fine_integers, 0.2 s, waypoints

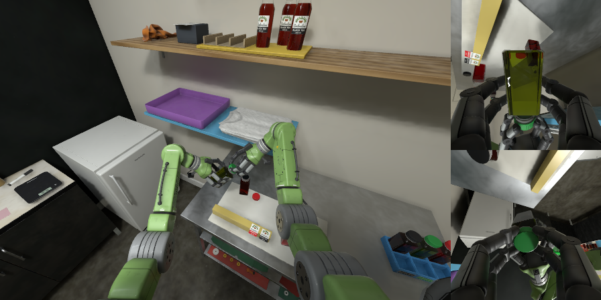R 627 -58 292, -1 69 -72, -100 3 5, 20, tips 19 -17 146, 18 18 145, -18 19 146, -18 -19 146. L 628 -6 245, 17 -72 -68, 98 11 14, 47, tips 19 28 146, 18 -35 146, -18 -34 146, -18 29 146. Base. Camera 121 -3 826, 76 -2 -65, -3 -100 0
62718,-5824,29184,-17428,18283,7447,1965,1867,-1737,14613,1842,1828,14535,-1842,1907,14571,-1842,-1880,14560,62808,-584,24541,16423,17287,-5683,4672,1860,2778,14639,1842,-3494,14639,-1842,-3361,14645,-1842,2899,14648,0,0,0

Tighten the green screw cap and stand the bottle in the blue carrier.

62686,-5827,29266,-16510,19235,7985,498,1670,304,13711,2442,-1005,13192,-1242,-1181,12884,-1242,985,13183,62800,-583,24570,16420,17284,-5672,3103,1861,573,13802,1842,-10,13471,-1842,299,13304,-1842,-277,13392,3,15,4
